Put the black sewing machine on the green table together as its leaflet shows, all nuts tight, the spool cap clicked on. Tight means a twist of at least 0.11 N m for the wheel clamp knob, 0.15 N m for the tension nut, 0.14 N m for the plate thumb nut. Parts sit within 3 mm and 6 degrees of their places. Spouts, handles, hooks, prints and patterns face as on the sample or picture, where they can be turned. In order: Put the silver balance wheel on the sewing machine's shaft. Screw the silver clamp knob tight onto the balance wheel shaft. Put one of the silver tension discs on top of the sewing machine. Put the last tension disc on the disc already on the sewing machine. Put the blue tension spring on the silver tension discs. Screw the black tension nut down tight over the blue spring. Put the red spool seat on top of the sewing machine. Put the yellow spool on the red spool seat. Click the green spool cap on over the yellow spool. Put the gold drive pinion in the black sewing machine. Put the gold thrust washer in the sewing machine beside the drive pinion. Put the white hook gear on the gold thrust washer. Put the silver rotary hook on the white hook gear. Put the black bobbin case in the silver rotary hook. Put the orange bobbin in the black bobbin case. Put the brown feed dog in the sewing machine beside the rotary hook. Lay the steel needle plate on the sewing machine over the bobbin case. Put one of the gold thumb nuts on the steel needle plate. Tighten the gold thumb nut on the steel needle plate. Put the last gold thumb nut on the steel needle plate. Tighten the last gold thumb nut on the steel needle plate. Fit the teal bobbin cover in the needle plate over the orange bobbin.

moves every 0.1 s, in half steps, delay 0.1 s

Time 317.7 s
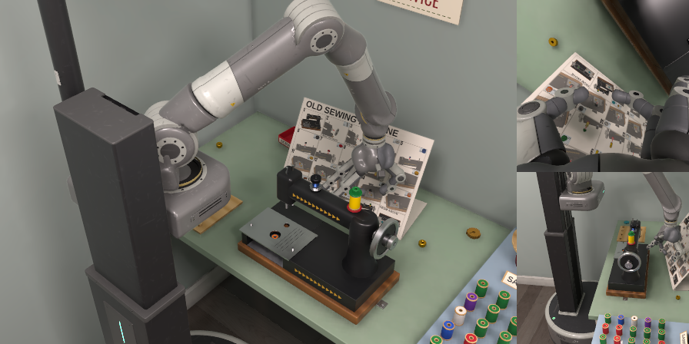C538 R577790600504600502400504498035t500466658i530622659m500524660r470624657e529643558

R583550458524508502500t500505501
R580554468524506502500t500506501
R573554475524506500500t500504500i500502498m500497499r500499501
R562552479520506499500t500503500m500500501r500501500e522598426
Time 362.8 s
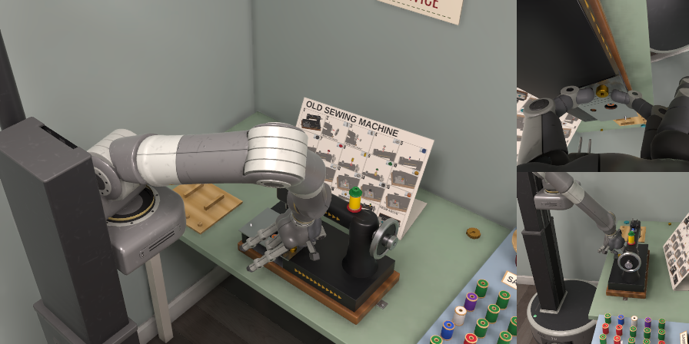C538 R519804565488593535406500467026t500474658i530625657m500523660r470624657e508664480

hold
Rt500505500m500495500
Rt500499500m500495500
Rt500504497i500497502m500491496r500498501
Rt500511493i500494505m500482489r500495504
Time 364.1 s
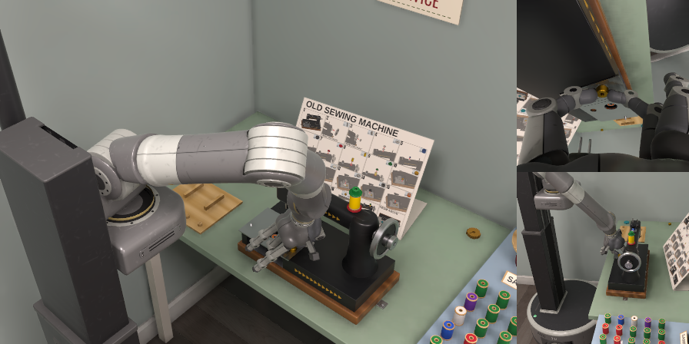C538 R519804565488593535406500467015t500479657i530607670m500517659r470607670e508664481

R500500500500522500500i500493504r500492504
R500500500500534500500
R498502500500538500500
R498504502500536500500i500498501r500497501
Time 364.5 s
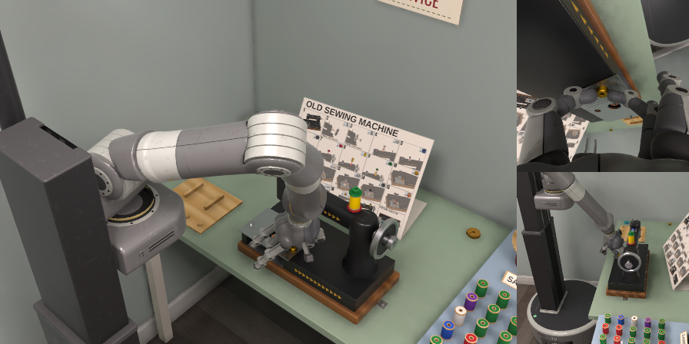C538 R519804565493593536402500481015t500479657i530599675m500517659r470598675e507659485

R497504504500532502500
R498502502500532502500e497454611
R498502502500536502500
R498504502498538500500
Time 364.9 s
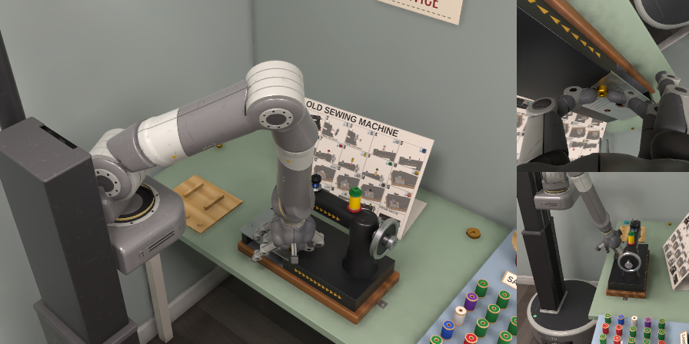C538 R519804565502593538400500507015t500479657i530597676m500517659r470595676e507647507

R498504502498538500500
R500504502500534502500
R500504502500520502500
hold
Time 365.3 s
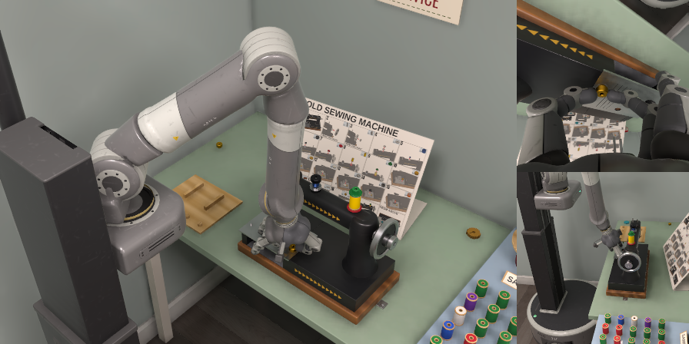C538 R519804565512593536406500534014t500479657i530597676m500517659r470595676e505642525

R500504502498502500500
hold
hold
R500500500500500500500
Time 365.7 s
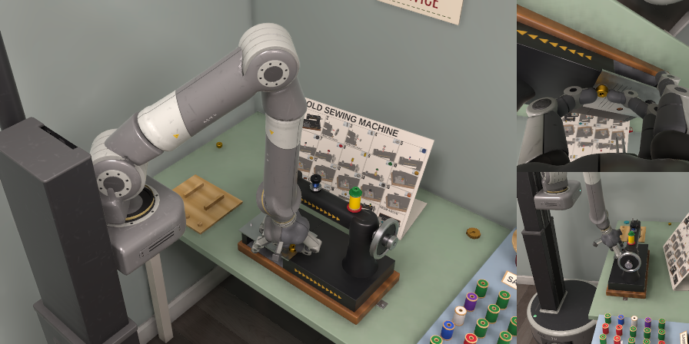C538 R519804565514593535407500536015t500479657i530597676m500517659r470595676e505642527

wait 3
Rt500513493m500479488
Rt500505497m500492496
Rt500499500m500501500
Rt500498500m500502500
Rt500496500m500503500
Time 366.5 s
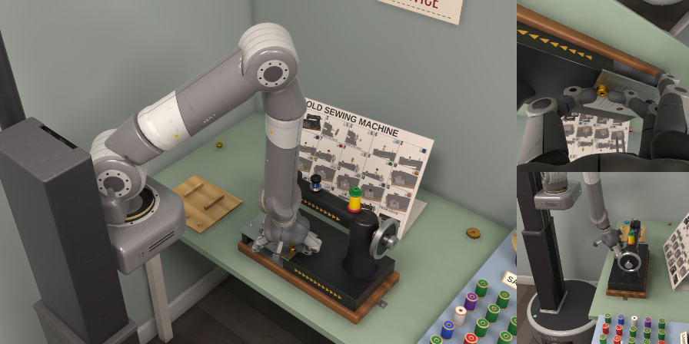C538 R519804565514593535407500536016t500478657i530597676m500518659r470595676e505642527

Rt500496500m500504500
Rt500496500
Rt500498500i500505497r500505497
Ri500515491m500502500r500516492
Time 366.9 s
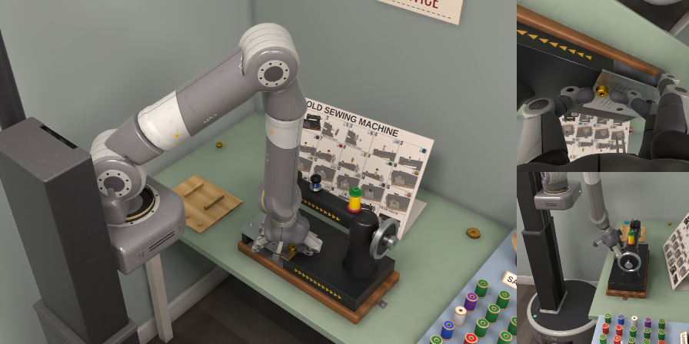C538 R519804565514593535407500536024t500474657i530597676m500522659r470595676e505642527

Rt500500501i500516490r500517491
Ri500516489m500501501r500519488
Ri500514490r500514490
Ri500510492r500510492
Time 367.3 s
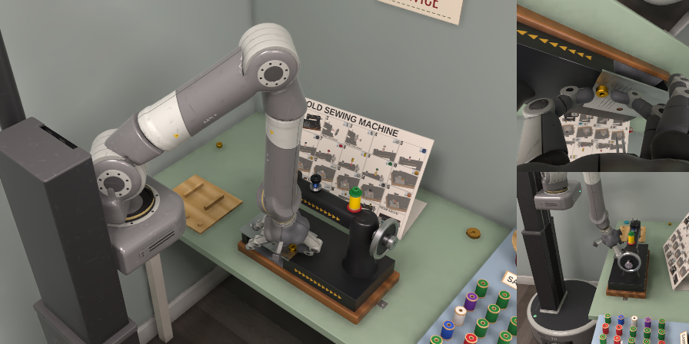C538 R519804565514593535407500536026t500474658i530616664m500523660r470616664e505642527

R500498500t500501500i500506495r500505495
R500482502r500503497
R495466503500500502500r500505496
R471462516497490508500i500501499r500505496
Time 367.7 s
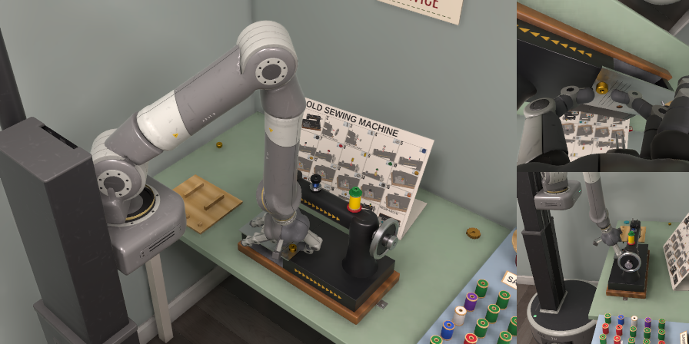C538 R519801565513593535407500536026t500474658i530624658m500523660r470620661e504640526

R444466532494480511500
R424478545492478513500
R411492551492478515500
R406502554492478513500
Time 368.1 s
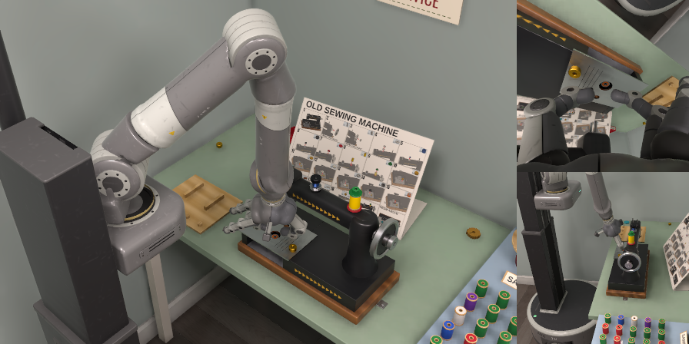C538 R505795573501595531403494523025t500475658i530625657m500523660r470623658e498634525

R410504557492478511500
R413504565493480509500
R418506570495480507500
R433508581497480504500
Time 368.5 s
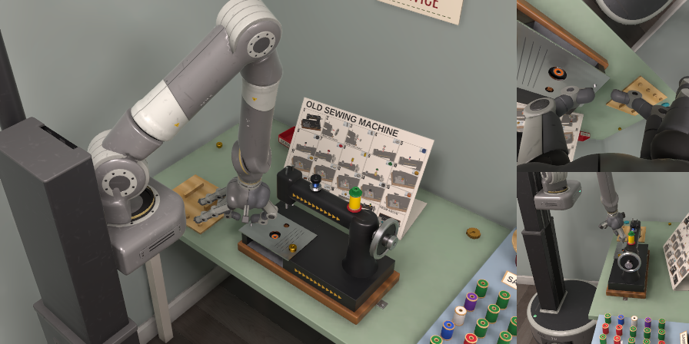C538 R485796586490596525401487508025t500475658i530625657m500523660r470623658e496634541

R447510591498480500500
R462512599498480498500
R474514603500480498500
R482516604502480498500
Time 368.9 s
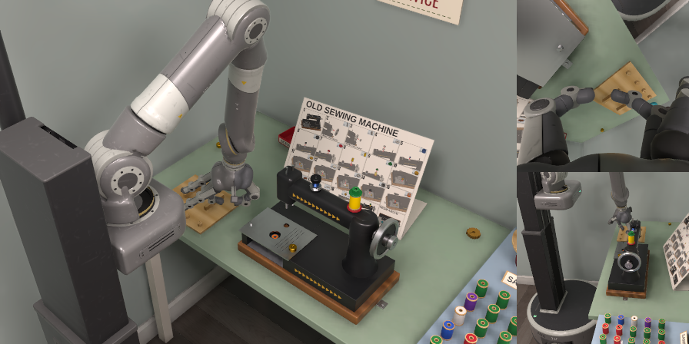C538 R474799607486597521401488493025t500475658i530625657m500523660r470623658e490637560

R484516605503480496500
R483516607501480496500
R485516607501480496500e496546552
R488518605503480496500e496548550
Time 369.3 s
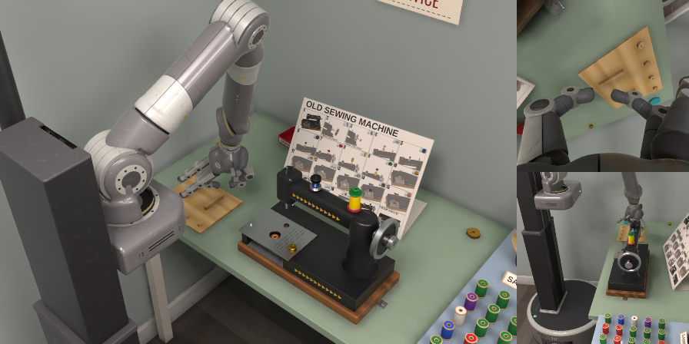C538 R471802631485597519403490477025t500475658i530625657m500523660r470623658e490646572

R488518605503480496500e497552548
R488518605503480496500e495556548
R488518605503480496500e490560549
R490518604503480496500
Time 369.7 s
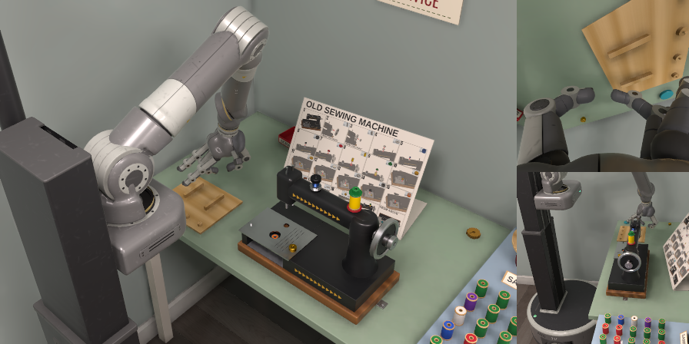C538 R468807654485597517408492462025t500475658i530625657m500523660r470623658e490658583

R490516606503480496500
R490516606503482496500
R490516606503482494500
R490516604505482495500
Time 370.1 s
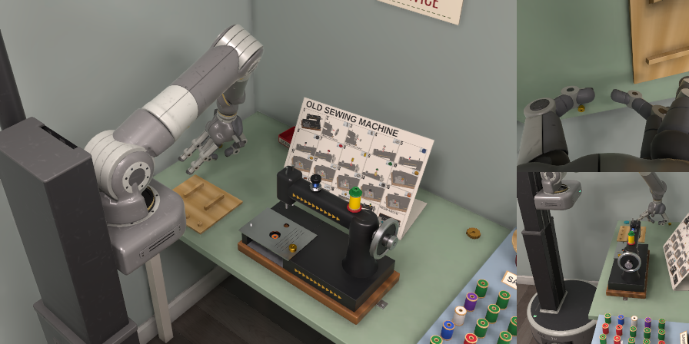C538 R466811678484598515415494448025t500475658i530625657m500523660r470623658e486674593

R490516600505482497500
R492514590503484496500
R492510580503486496500
R494508566505488497500
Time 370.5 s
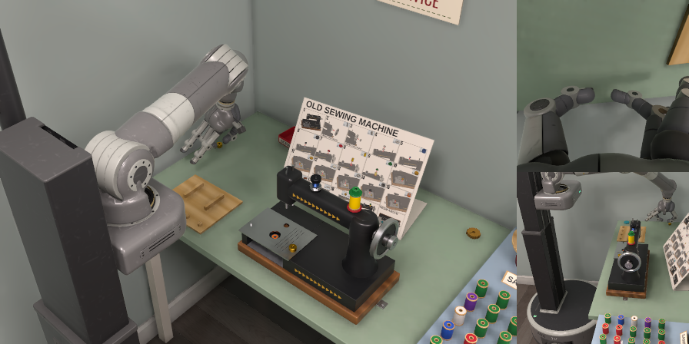C538 R463814699484598514423497437025t500475658i530625657m500523660r470623658e477692604

R496506552505492497500
R498504540503494496500
R500504528502496498500
R500502514502498498500
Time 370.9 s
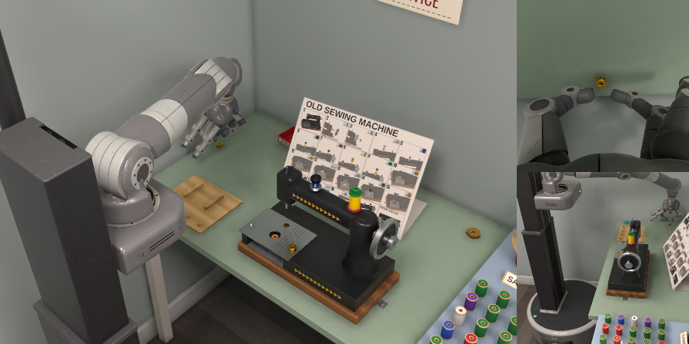C538 R462815709485598514427499432025t500475658i530625657m500523660r470623658e466705610

hold
hold
hold
hold
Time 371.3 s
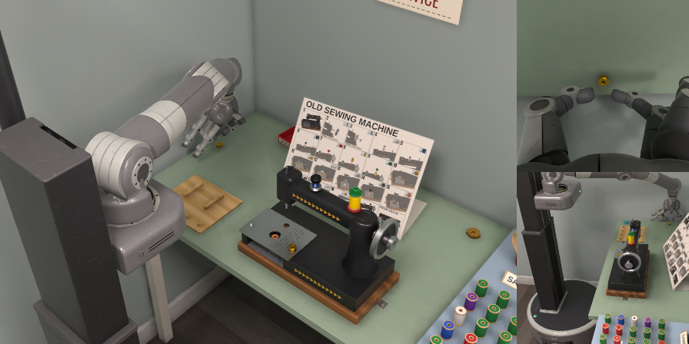C538 R462815710486598515427500431025t500475658i530625657m500523660r470623658e464707611

R500512500
R498524500
R496528499
R500524500
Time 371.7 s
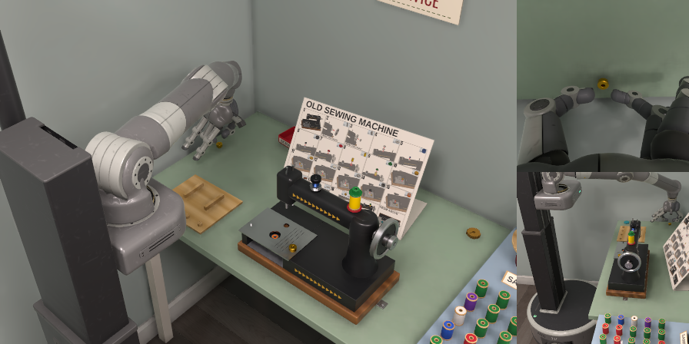C538 R462819710486598515427500431025t500475658i530625657m500523660r470623658e463709611

R500518498
R500514500
hold
hold
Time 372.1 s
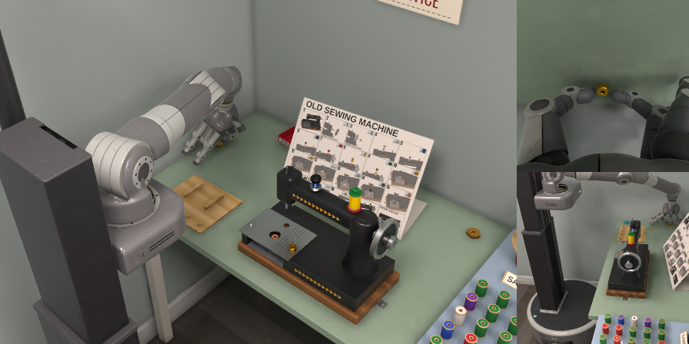C538 R462823710486598515427500431025t500475658i530625657m500523660r470623658e462713611

hold
hold
Rt500504500m500495500
Rt500505500
Rm500495500
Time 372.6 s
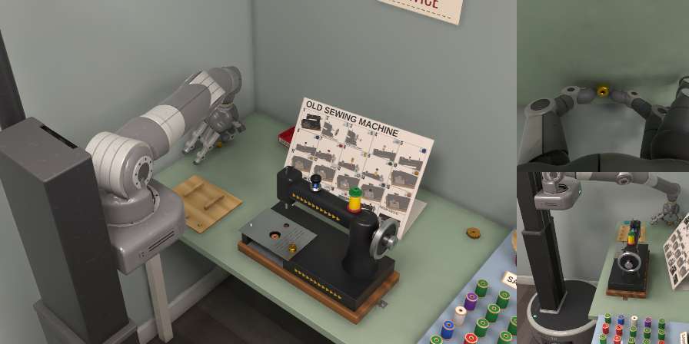C538 R462823710486598515427500431021t500476658i530625657m500521660r470623658e461714611

Rt500504500m500495500
Rt500503500m500495500
Rt500499500m500499500
Rt500500498i500498502m500497497r500500499
Rt500501498i500493506m500496497r500496503
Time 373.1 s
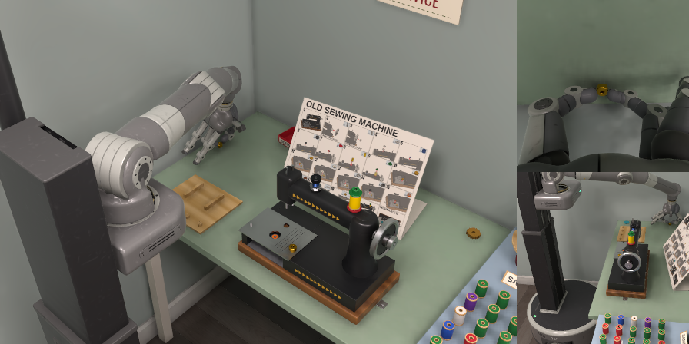C538 R462822710486598515427500431015t500479659i530625657m500517661r470623658e462713611

Rt500503498i500493506m500496498r500495504
Ri500492506r500497503
Ri500492506r500499501
Ri500492506
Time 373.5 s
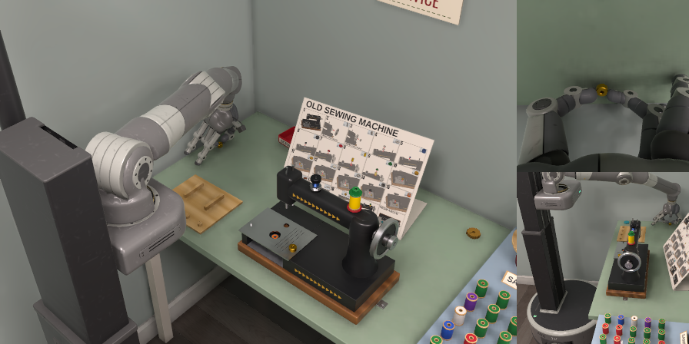C538 R462823710486598515427500431014t500479658i530616664m500516660r470615665e461714611

Ri500492505
R500496498
R500480498
R502464498500502500500i500496502r500499501
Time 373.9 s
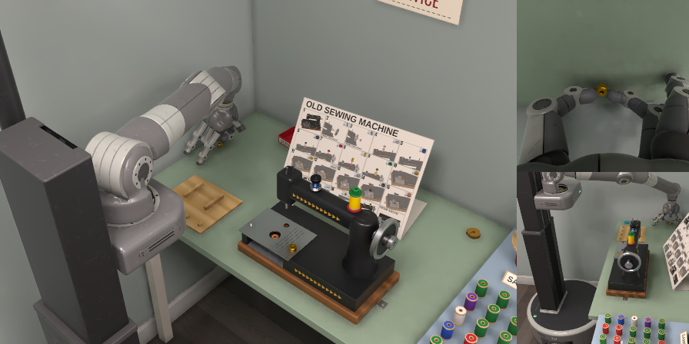C538 R462822710486598515427500431014t500479658i530608669m500517660r470615665e462713611

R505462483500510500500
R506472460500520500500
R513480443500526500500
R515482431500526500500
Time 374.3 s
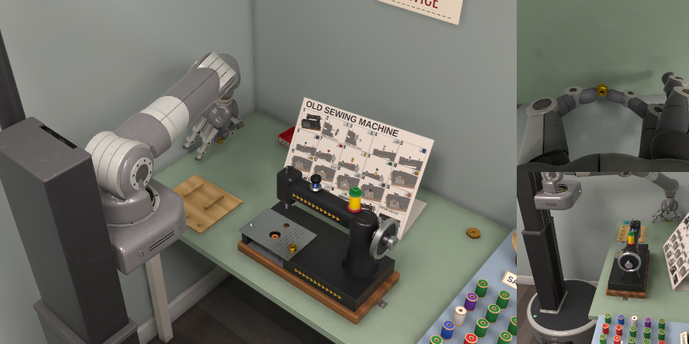C538 R463815705488598517420500440014t500479658i530605670m500517660r470614666e469699609

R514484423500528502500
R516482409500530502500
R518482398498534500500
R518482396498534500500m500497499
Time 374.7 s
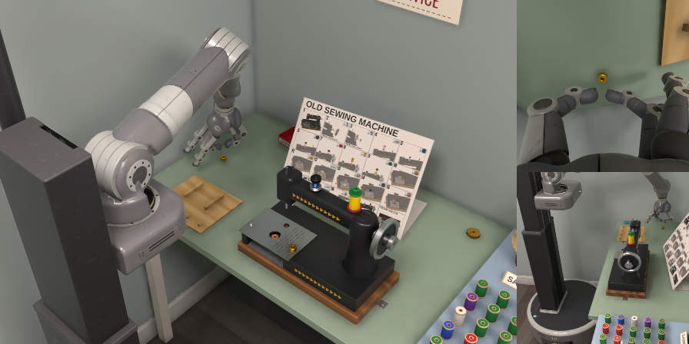C538 R467811686492598520409501460010t500481657i530605670m500514659r470614666e478679601

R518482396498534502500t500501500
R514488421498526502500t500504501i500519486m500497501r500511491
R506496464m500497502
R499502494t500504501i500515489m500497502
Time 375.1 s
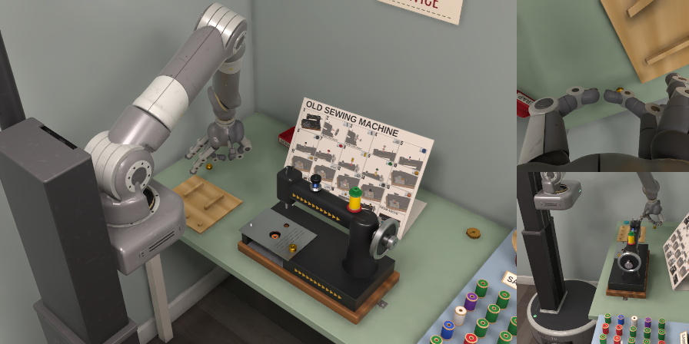C538 R471807667496598522402501480005t500483657i530615664m500511659r470619662e478661594

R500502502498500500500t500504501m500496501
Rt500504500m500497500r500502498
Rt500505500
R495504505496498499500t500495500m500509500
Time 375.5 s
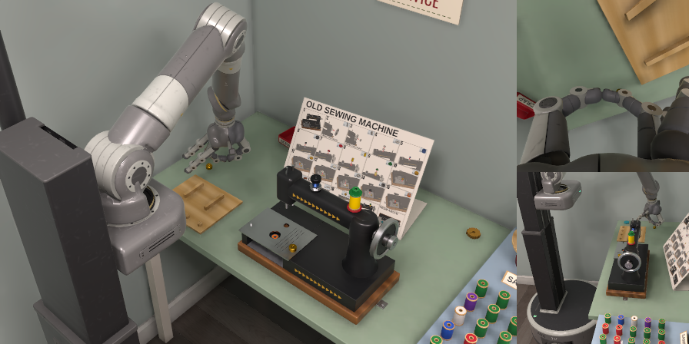C538 R471808667496598521402500481000t500487658i530625657m500508661r470623658e478661594

R481512517488496498500t500487500m500515499
R467520529479494495500r500503497
R458526538473492494500
R456528538473492494500
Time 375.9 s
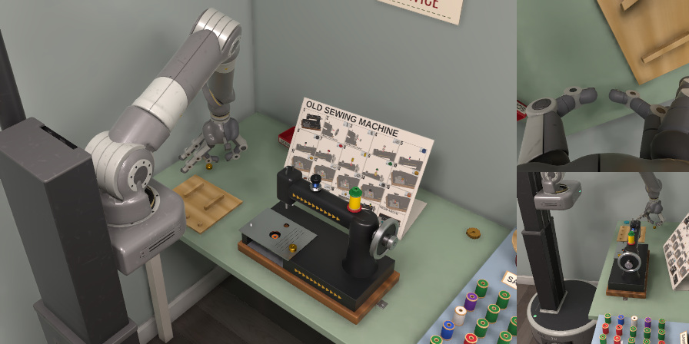C538 R466811672498600510403500477021t500477658i530625657m500521660r470622659e475666599

R463524533477494494500
R467520527481494493500
R472516524485494494500
R479514519486496496500
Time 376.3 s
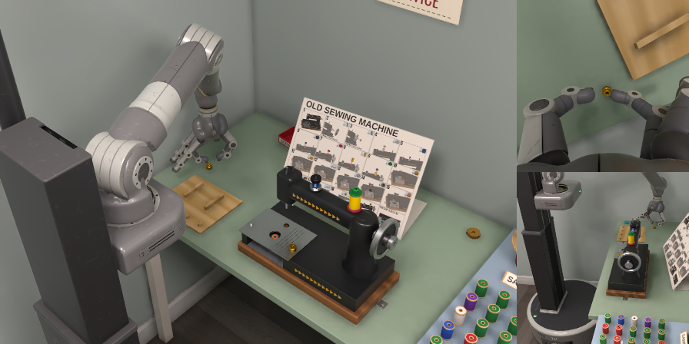C538 R458816678502600492404500472025t500475658i530625657m500523660r470622659e463680609

R486510512490498496500
R491508507494498497500
hold
hold
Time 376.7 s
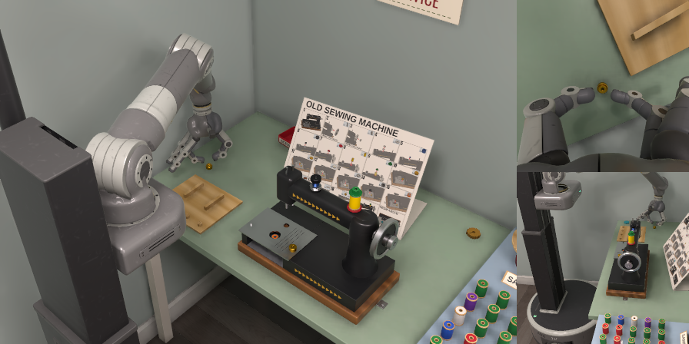C538 R455818681505599486405500470025t500475658i530625657m500523660r470622659e456688613

hold
hold
hold
R500514502
R501528504
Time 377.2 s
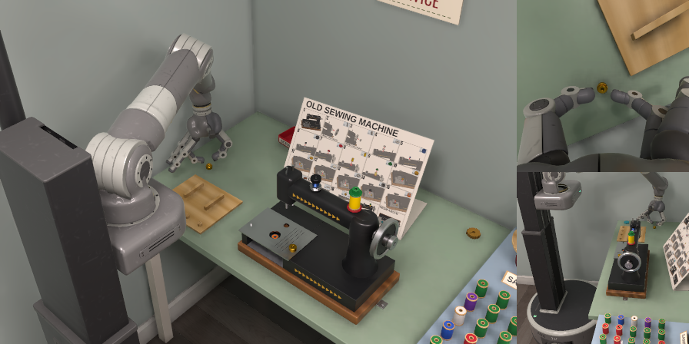C538 R455818681505599486405500470025t500475658i530625657m500523660r470622659e456688613

R500528502
R500518502
R500510500
hold
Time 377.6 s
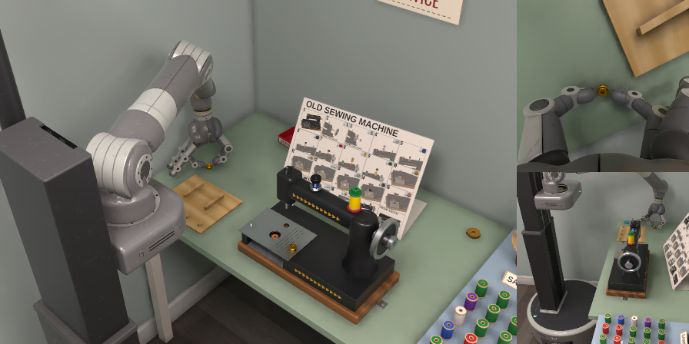C538 R455824681505599485405500470025t500475658i530625657m500523660r470622659e455694614

hold
hold
Rt500507499m500495500r500502498
hold
Rt500506500m500495500
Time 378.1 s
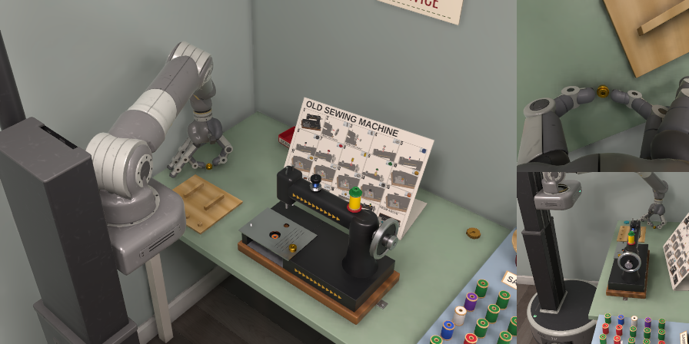C538 R455824681505599486405500470023t500476658i530625657m500522660r470622659e455694614

Rm500495500r500503497
Rt500498500i500499501m500498499
Rt500500498i500493506m500496497r500499500
Rr500497503
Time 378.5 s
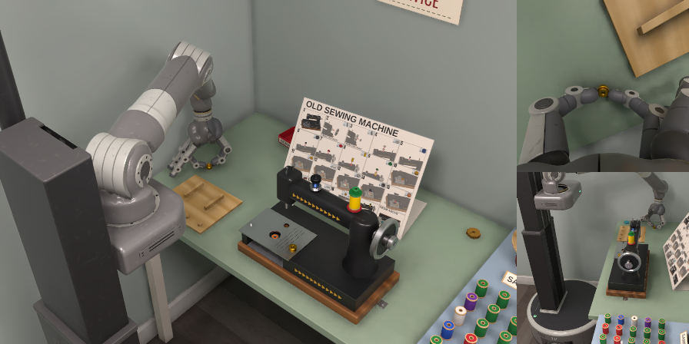C538 R455824681505599486405500470015t500480658i530625657m500519661r470621660e455694614

Rt500503499i500492506m500496499r500496503
Ri500492506r500496503
Ri500492506
Ri500492505r500494504
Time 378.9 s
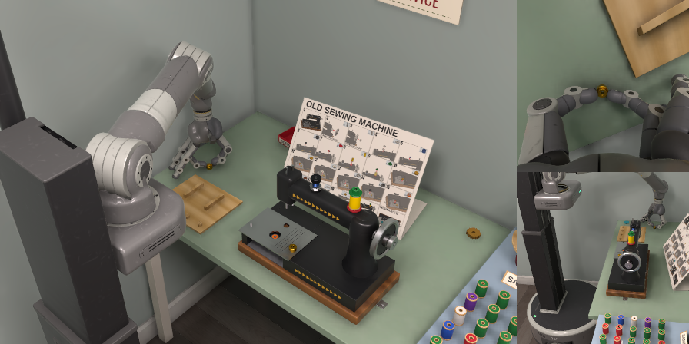C538 R455824681505599486405500470015t500479658i530615664m500517659r470617664e455694614

R500500500i500493505r500494504
Ri500494504r500494504
R502498500i500495503m500496498r500493505
Ri500498501r500493505
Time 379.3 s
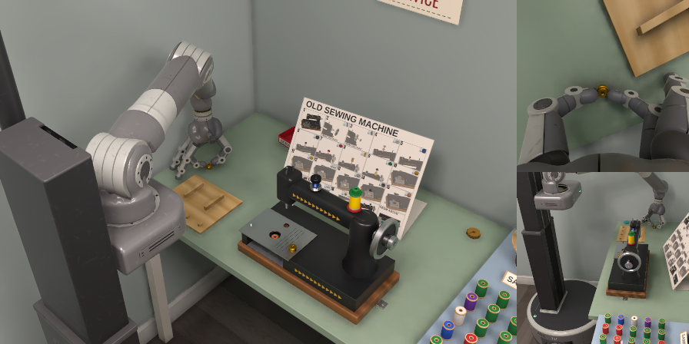C538 R455824681504599486405500470014t500480658i530607671m500518660r470614666e456694614

R500496500
R500492498i500499500r500496502
R500490500
R500490500r500497501
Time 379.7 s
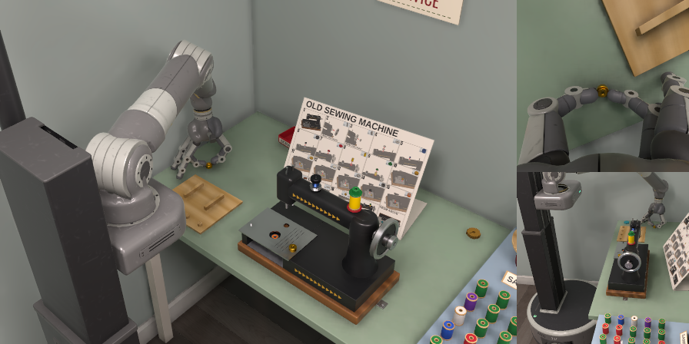C538 R455823681504599486405500470014t500480658i530604672m500518660r470609669e456693614

R500492500r500495503
hold
hold
hold
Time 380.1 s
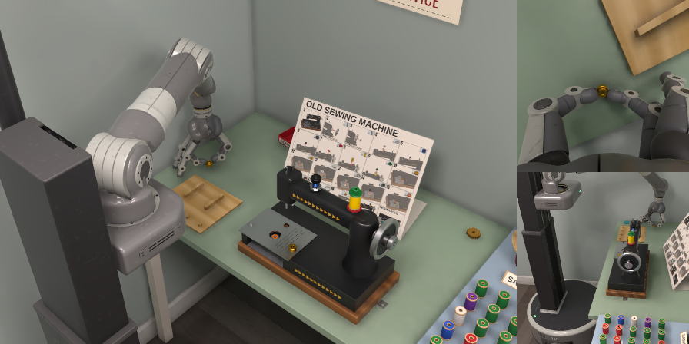C538 R455821681505599486405500470014t500480658i530603672m500518660r470604672e456691614

R501492496502500502500
R501484492504500503500
R504480485508502503500
R506480475512502504500
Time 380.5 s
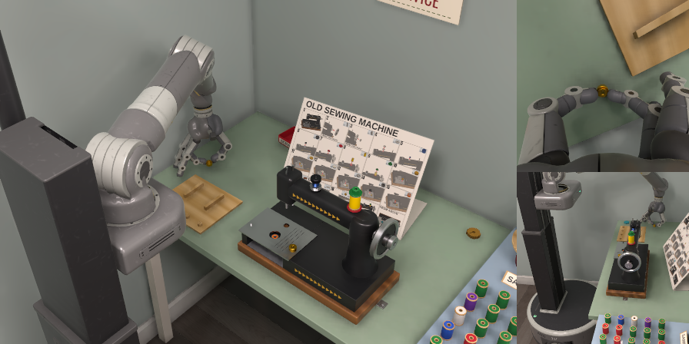C538 R455819681504599487405500470014t500480658i530603672m500518660r470603673e457689613

R512476459515500504500
R515474446519500507500
R516472434521500509500
R518472424523500510500
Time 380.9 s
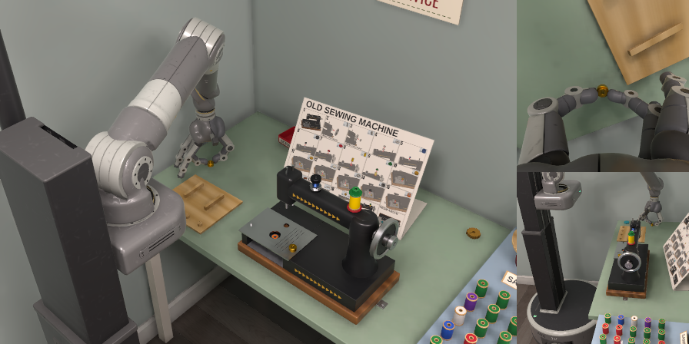C538 R457815672500600499404500471014t500480658i530603672m500518660r470603673e466673606

R519476418523500508500
R521480416523500508500
R521482416523500508500
R521482416523500508500
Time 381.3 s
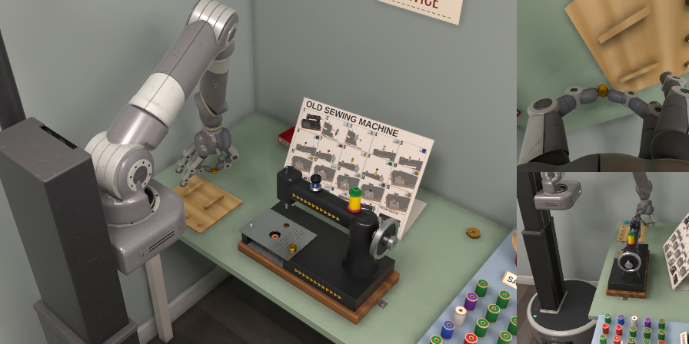C538 R462809655495598517404500471014t500480658i530603672m500518660r470603673e474656594

R522484414523500508500
R519486416523500508500
R521486416523500508500e517480470
R523486417525500508500e540492462
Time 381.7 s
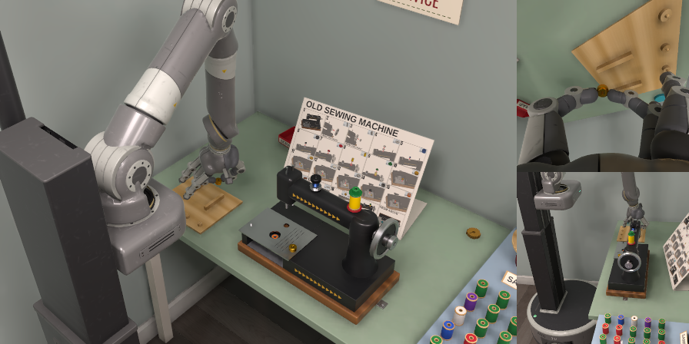C538 R466805637489593535404500471014t500480658i530603672m500518660r470603673e473645587

R525486417525500506500e556500454
R523486417523500506500e565508447
R523486417523500508500e570516440
R525488417525500508500e578524431
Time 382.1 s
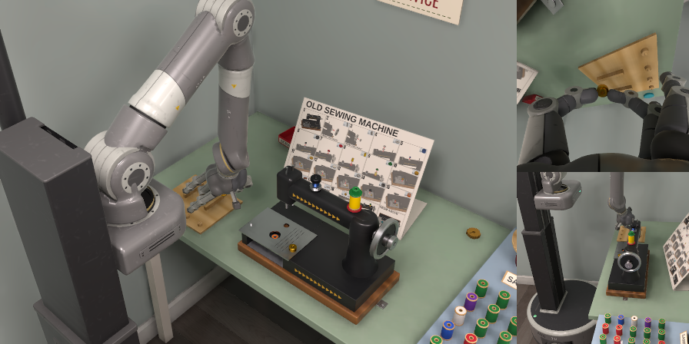C538 R471802618485585551404500472014t500480658i530603672m500518660r470603673e484644577

R527488419525500506500
R529486419523500506500
R533486420523502506500
R538488423523502508500
